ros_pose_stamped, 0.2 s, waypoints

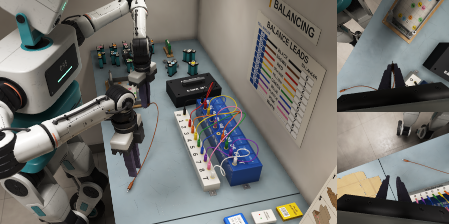R 460 -219 193, 9 0 -100, 0 100 0, 24. L 361 204 109, 5 -1 -100, 29 96 1, 10. Base. Camera 730 -879 982, -19 75 -63, 97 25 0
right_pose: {position: {x: 0.4598, y: -0.2193, z: 0.1934}, orientation: {x: 0.000, y: 0.999, z: 0.000, w: 0.045}}
right_gripper: {position: 0.0245}
left_pose: {position: {x: 0.3615, y: 0.2035, z: 0.1090}, orientation: {x: 0.146, y: 0.989, z: 0.001, w: 0.024}}
left_gripper: {position: 0.0104}
base: {forward: 0.0000, left: 0.0000, turn_left: 0.000}

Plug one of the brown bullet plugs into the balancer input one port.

right_pose: {position: {x: 0.4601, y: -0.2188, z: 0.1925}, orientation: {x: 0.000, y: 0.999, z: 0.000, w: 0.045}}
left_pose: {position: {x: 0.4338, y: 0.2060, z: 0.1297}, orientation: {x: -0.066, y: 0.972, z: 0.022, w: 0.224}}
left_gripper: {position: 0.0005}
base: {forward: -0.0006, left: -0.0001, turn_left: 0.000}
